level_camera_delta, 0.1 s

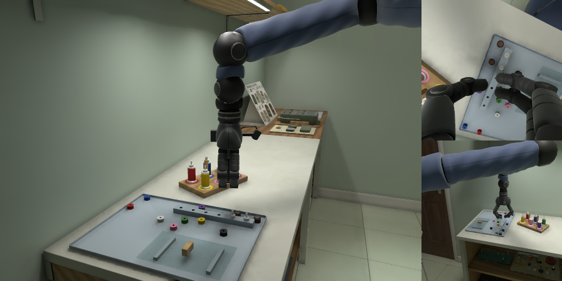R 47 342 812, 0 100 -1, -7 -1 -100, 13, tips 0 -19 159, 15 17 160, -15 17 160. Base. Camera 450, 0 26 97, 100 1 0

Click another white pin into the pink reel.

R501516472499488500501t500499500i500500501m500500500
